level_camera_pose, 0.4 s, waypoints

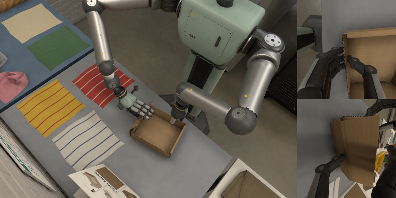R 42 1126 559, 58 74 -36, 63 -68 -38, 95, tips 0 -11 144, 23 97 132, 0 102 129, -23 101 129. L 239 1156 550, -2 100 -4, -62 -4 -79, 0, tips 0 7 143, 23 -10 146, 0 -7 146, -23 -4 144. Base. Camera 1202, 7 86 50, 100 -8 0
R511781390558574464563432462095t500500500i500500500m500500500r500500500 L560789387498600496438496421000t500500500i500500500m500500500r500500500 B500500500

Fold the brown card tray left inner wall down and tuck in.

R511780389568560458551420469082t500502500i500487509m500486509r500486509 L559791387498600496438495422000t500474484i500518493m500515493r500510495
